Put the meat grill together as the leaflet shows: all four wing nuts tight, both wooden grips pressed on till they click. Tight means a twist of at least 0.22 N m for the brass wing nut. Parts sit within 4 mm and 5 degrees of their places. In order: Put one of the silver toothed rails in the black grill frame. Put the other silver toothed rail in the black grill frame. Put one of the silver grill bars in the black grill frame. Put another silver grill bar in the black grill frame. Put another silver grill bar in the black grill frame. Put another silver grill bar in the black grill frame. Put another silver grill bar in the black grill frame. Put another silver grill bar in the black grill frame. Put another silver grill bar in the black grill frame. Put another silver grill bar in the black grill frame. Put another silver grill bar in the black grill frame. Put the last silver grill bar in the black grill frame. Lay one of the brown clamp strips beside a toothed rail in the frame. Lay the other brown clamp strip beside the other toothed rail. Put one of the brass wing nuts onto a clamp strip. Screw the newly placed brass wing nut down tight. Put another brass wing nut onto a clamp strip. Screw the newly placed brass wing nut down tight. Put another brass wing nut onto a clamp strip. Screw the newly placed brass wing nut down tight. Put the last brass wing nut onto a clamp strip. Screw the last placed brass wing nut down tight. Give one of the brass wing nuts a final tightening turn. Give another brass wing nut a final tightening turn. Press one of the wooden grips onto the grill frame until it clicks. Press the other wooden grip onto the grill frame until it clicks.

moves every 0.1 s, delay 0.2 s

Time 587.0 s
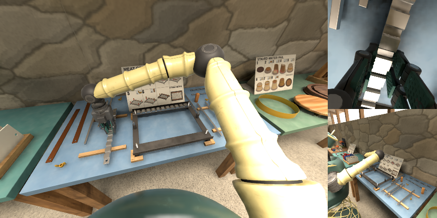C541 R422622349500600500597500523025e539533356 E499541

R512449496501506500500e517474491
R524454494501512500500
R537467491500519500500
R546481490500523500500e545477489
R551490489500525500500
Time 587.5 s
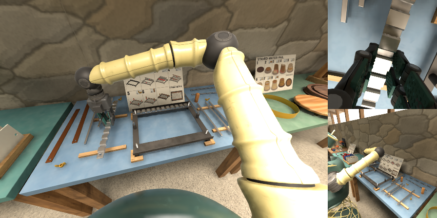C541 R430601347500600500600500508025e552519350 E499541

R552496488499525500500
R551497487499525500500e547484485
R551497487500525499500e547486483
R552497488500526499500e547485479
R553497487500526500500e548487477
